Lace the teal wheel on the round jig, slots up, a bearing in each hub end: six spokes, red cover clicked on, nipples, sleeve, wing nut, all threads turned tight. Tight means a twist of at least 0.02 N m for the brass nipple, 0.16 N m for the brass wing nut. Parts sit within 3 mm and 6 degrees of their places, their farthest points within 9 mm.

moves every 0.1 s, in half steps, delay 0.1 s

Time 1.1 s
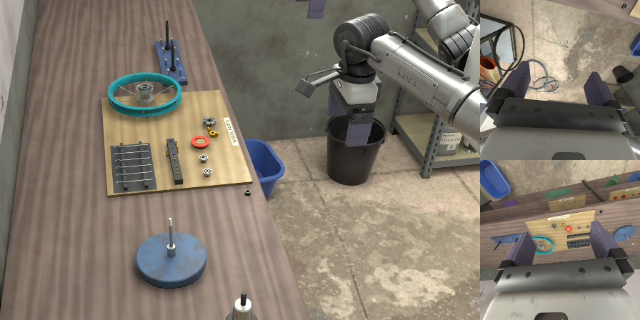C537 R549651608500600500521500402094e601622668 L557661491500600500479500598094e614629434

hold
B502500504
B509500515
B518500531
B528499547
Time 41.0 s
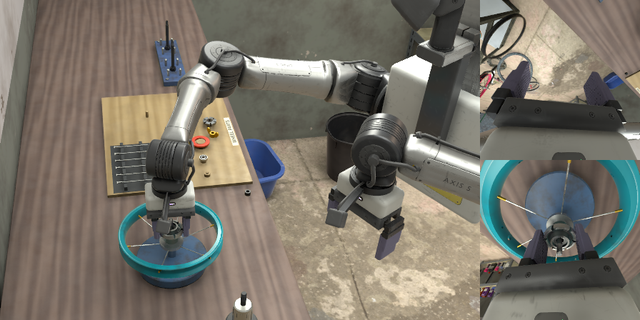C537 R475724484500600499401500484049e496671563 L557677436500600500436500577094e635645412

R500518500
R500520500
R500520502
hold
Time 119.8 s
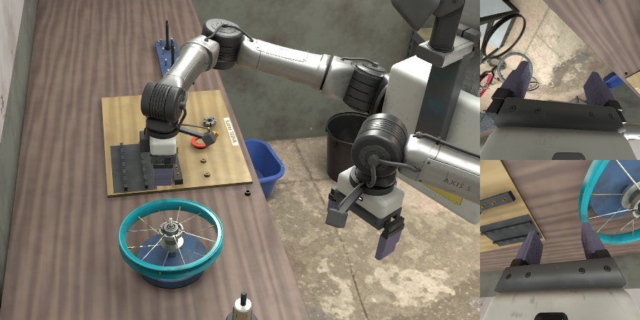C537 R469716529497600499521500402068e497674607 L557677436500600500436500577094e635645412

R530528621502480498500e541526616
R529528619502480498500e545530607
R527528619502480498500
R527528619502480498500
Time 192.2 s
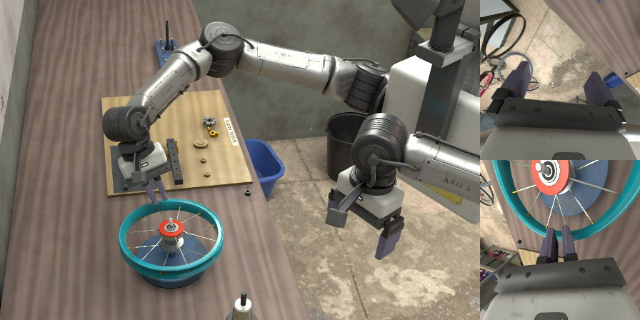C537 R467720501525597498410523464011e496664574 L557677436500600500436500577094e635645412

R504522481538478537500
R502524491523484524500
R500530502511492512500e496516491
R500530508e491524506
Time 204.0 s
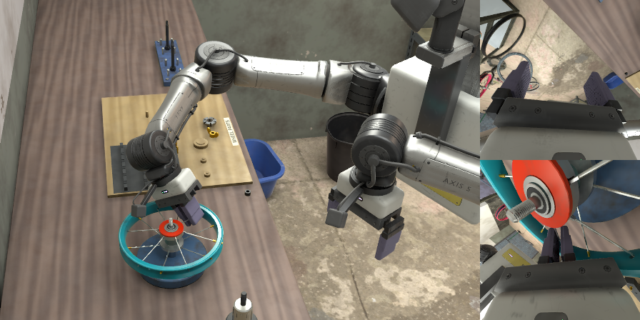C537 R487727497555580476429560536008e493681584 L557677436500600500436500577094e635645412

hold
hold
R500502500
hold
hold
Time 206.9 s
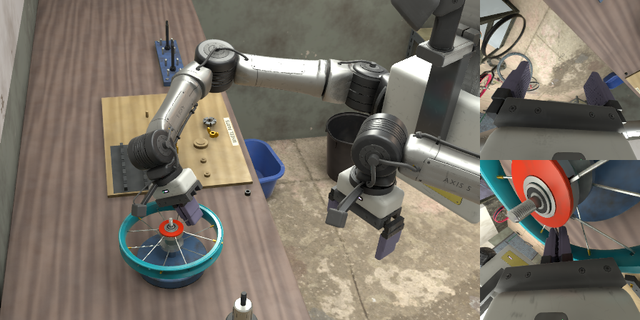C537 R487727497554581477428559537002e493680583 L557677436500600500436500577094e635645412

R498502500525510532500
R496504503549518562500
R495504505565524581500
R493500503571526592500
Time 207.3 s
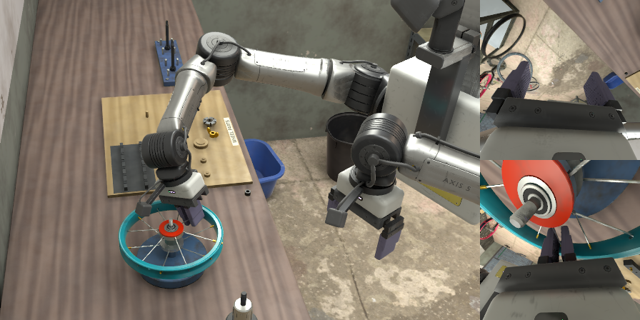C537 R486728498518598500419515557008e495669577 L557677436500600500436500577094e635645412

R493496503569526595500
R493494503562524586500
R495494505550520568492e538462393
R496496503530512541500
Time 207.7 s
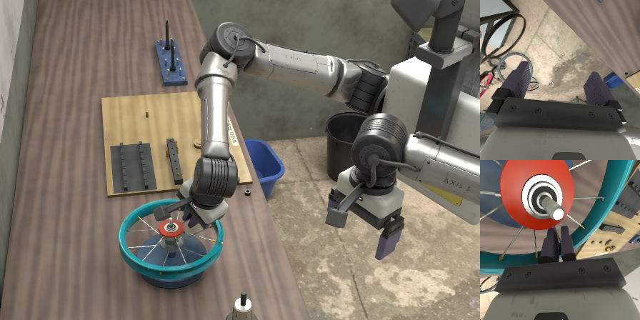C537 R484727499463581546445442560004e502656554 L558677436500600500436500577094e634645412

hold
R500502502
R500502502497498493500
R504504497472488463500
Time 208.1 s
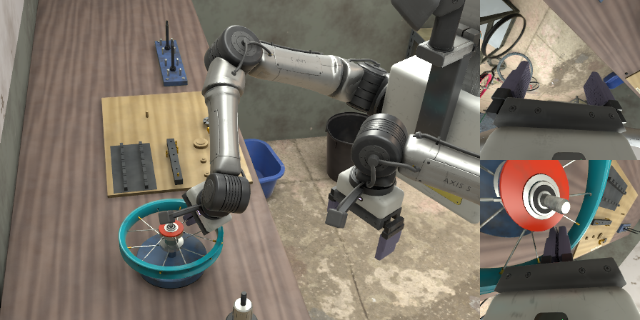C537 R484727499462580547446440559002e503655551 L557677436500600500436500577094e635645412

R506504497447480429500
R506504497431474409500
R507502497429472406500
R509500494426472404500
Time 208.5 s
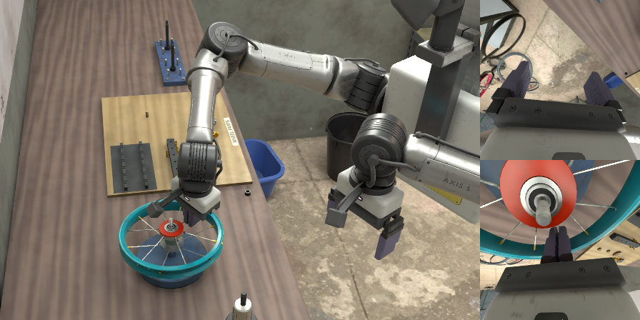C537 R486728498510599505420505559002e495667574 L557677436500600500436500577094e635645412

R507498495429474408510e482596563
R504496497449482435507
R502498500474492470500
R500500500505504507500
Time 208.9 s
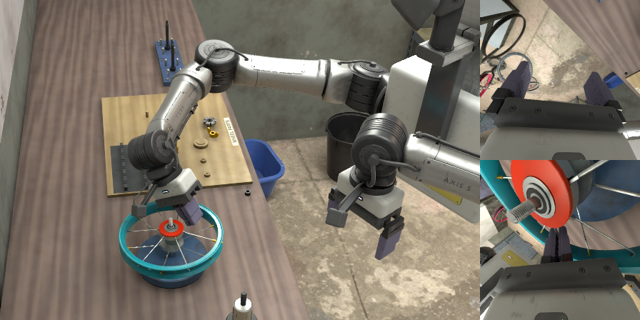C537 R487728497554581477428559537003e493680583 L557677436500600500436500577094e635645412

R498502500529512535500
R496502501549518564500
R494502503563524583500
R493498505571526594500e530402402
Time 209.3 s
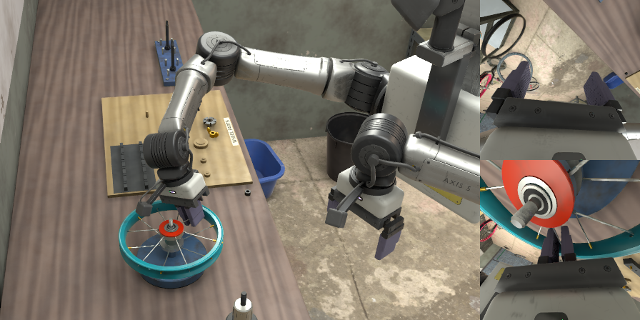C537 R486728498508599507420502560008e495668576 L557677436500600500436500577094e635645412

R493496505571526592500e541412378
R493496503558522578500
R496496503542516559492
R496496503527510535500
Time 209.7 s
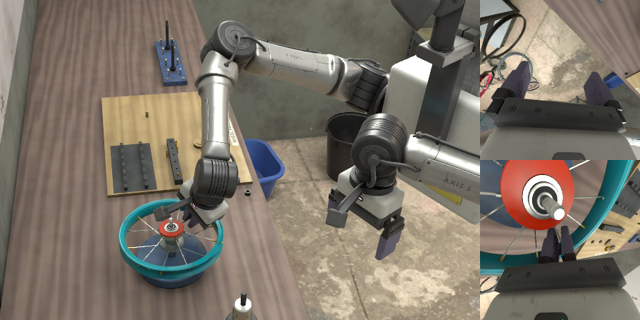C537 R485728499467585541441447561008e502655555 L558677435500600500436500577094e635645412

R498498502514506518500
hold
R500502500502500502500
hold
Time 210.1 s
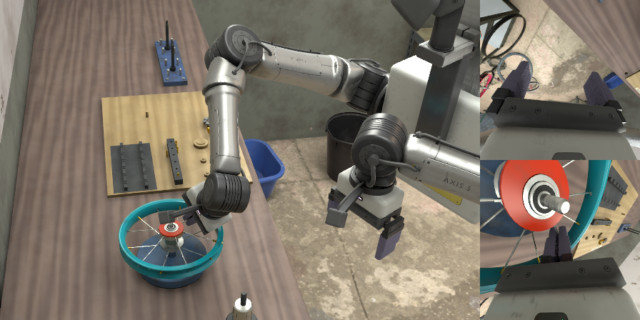C537 R484727499461579548447439559002e504655550 L557677436500600500436500577094e635645412

R500500500
hold
hold
hold
R504504497472490463500
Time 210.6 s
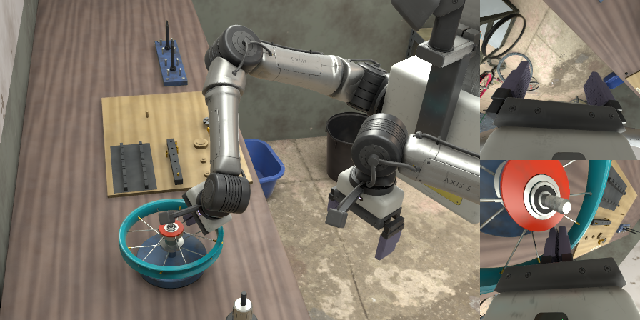C537 R484727499461579548447439558002e504655550 L557677436500600500436500577094e635645412

R506506497445480425500
R504504499429474408500
R506502497427472406500
R509500494426472404500
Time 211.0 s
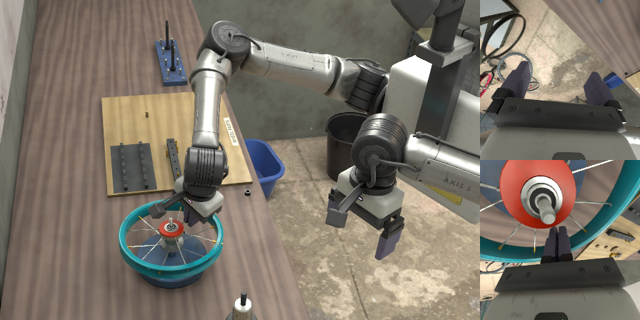C537 R485728498502599511421495561002e495666575 L557677436500600500436500577094e635645412

R509498494431474409510
R504498497449482437507e490570533
R502498500474492468500
R500500500503502504500
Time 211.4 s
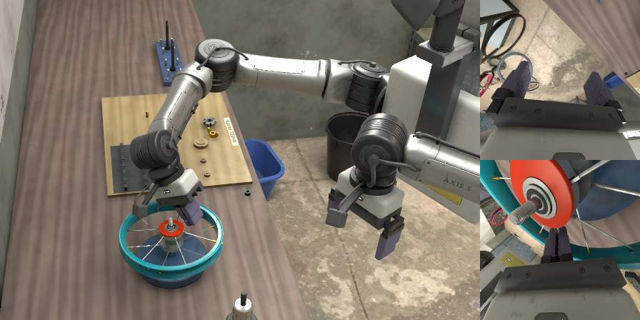C537 R487727497553582477428558538007e493680583 L557677436500600500436500577094e635644412

R498504500525510532500
R496502501547518562500
R493502503563524583500e520402435
R493498503571526594500
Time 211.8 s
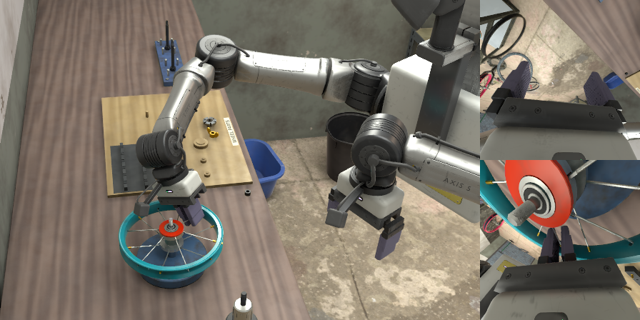C537 R486728498526596494420525554008e495668577 L557677436500600500436500577094e635644412

R493498505571526592500
R495496505563524583500
R495494505550520568492
R496494503530512541500
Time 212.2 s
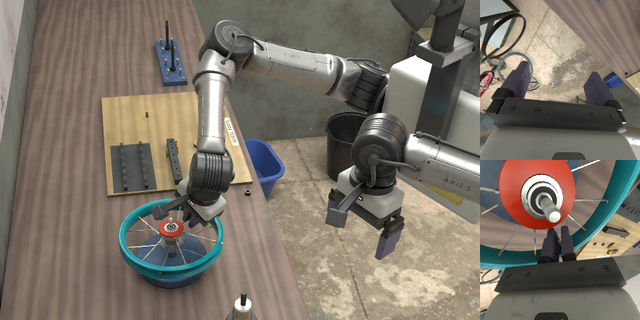C537 R485728499466584542442446561008e502655554 L558677435500600500436500577094e635645412

hold
hold
hold
hold
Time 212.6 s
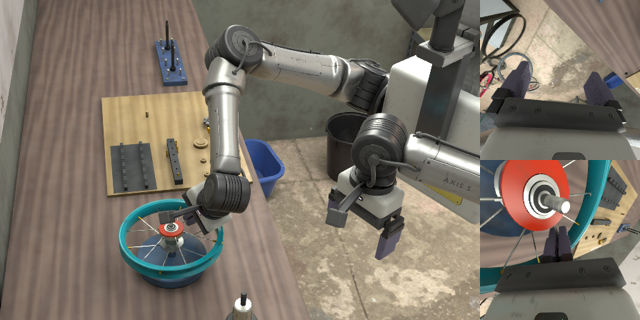C537 R484727499461579548447439558002e504655551 L557677436500600500436500577094e635645412

R502502500495498493500
R504504499472490463500
R504506497448480431500
R504506497434474411500e456556631
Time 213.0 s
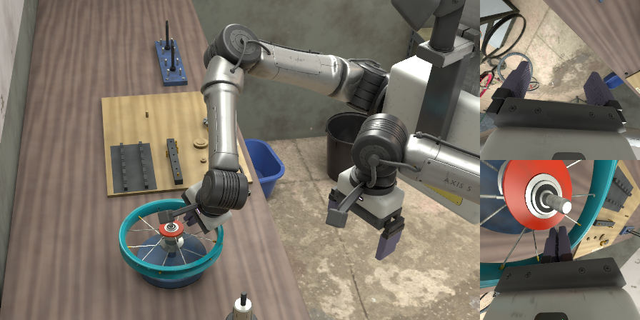C537 R485728498480593530431465563002e499658562 L557677435500600500436500577094e635645412

R507502497429472406500
R509500494426472404500
R507498497429474410510
R504498499449482437507
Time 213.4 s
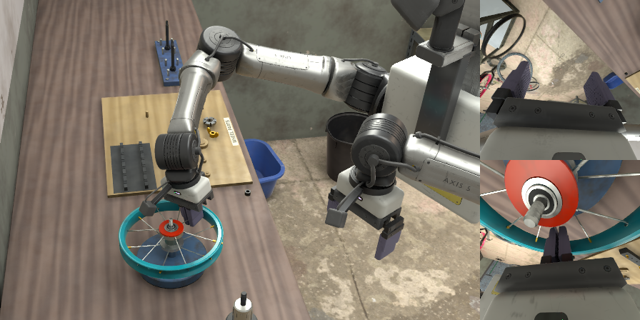C537 R486728498535593488421536549002e493676582 L557677436500600500436500577094e635645412

R502500500474492468500
R502502500503502504500
R498502500525510532500
R496502501549518562500e511420463
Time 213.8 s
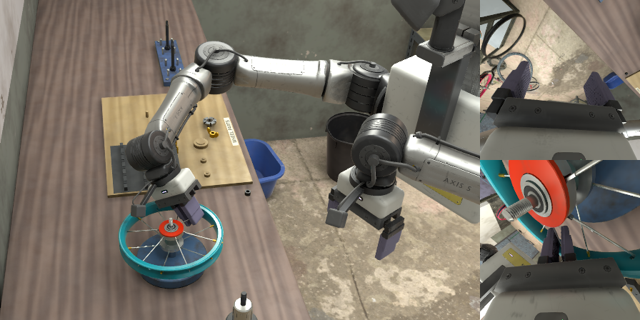C537 R486728498545587481424549544008e493678583 L557677436500600500436500577094e635645412

R494502503563524582500
R493498503571526592500
R493496505571526594500
R493494503563524583500
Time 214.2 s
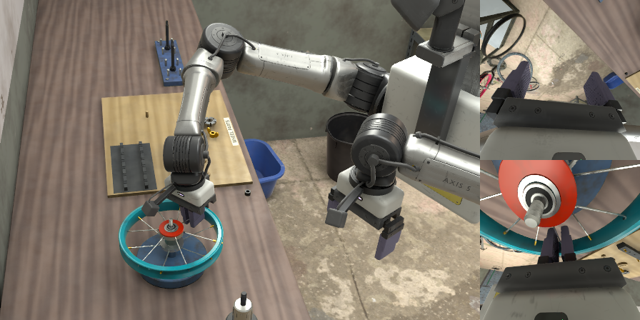C537 R485728499494598518424484563008e498659565 L557677436500600500436500577094e635645412

R494494503550520568492
R496496503530512541500
hold
hold
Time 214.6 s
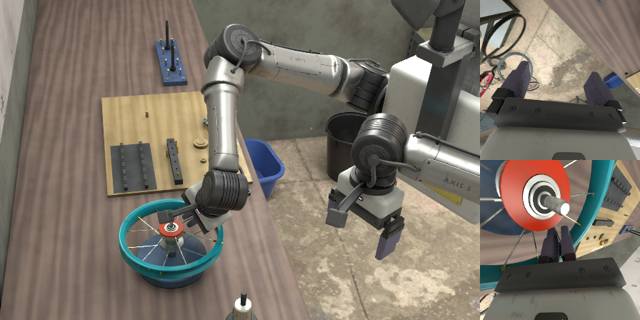C537 R484727499462579547447439559008e504655551 L558677435500600500436500577094e635645412

hold
hold
R502502500495498495500
R502504500472490463500e479508557
